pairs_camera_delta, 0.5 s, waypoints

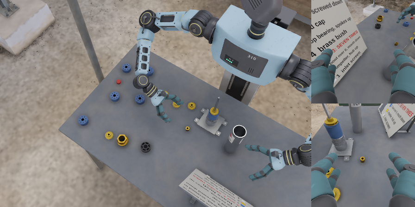R 89 39 1490, 73 66 20, -57 74 -36, 97, tips 19 -57 131, 19 57 131, -19 57 131, -19 -57 131. L 406 250 1267, -85 22 48, 2 -89 45, 112, tips 19 66 131, 19 -66 131, -19 -66 131, -19 66 131. Base. Camera 1477, -3 -45 -89

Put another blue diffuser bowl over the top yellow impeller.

R: position x=-160 y=+7 z=+51 rotation rx=+1.3 ry=+13.9 rz=+27.7 grip=+1 thumb thumb_x=+0 thumb_y=+0 thumb_z=+1 index index_x=+0 index_y=+0 index_z=+0 middle middle_x=+0 middle_y=+0 middle_z=+0 ring ring_x=+0 ring_y=-1 ring_z=-1 | base forward=+0 left=+0 turn_left=+0.0
